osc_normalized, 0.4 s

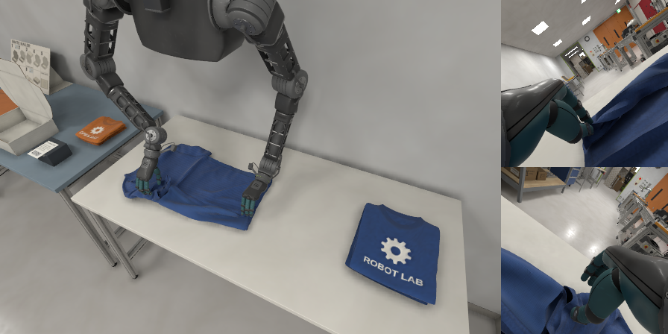R 212 -127 880, 0 1 -100, 100 6 0, 48, tips 15 16 124, 21 78 125, 4 78 125, -12 79 121. L 122 261 840, 51 -1 -86, -86 1 -51, 0, tips 17 -40 124, 21 -53 126, 2 -47 125, -13 -47 122. Base. Camera 725 602 1745, -64 -34 -69, -46 89 0

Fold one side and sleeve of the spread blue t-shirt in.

[-0.001, 0.018, -0.216, 0.000, 0.000, 0.000, 0.00, 0.000, 0.000, 0.000, 0.000, 0.000, 0.000, 0.000, 0.000, 0.000, 0.000, 0.000, 0.000, 0.000, 0.000, 0.000, 0.000, 0.000, 0.000, 1.00, 0.000, 0.000, 0.000, 0.000, 0.000, 0.000, 0.000, 0.000, 0.000, 0.000, 0.000, 0.000, 0.000, 0.000, 0.000]
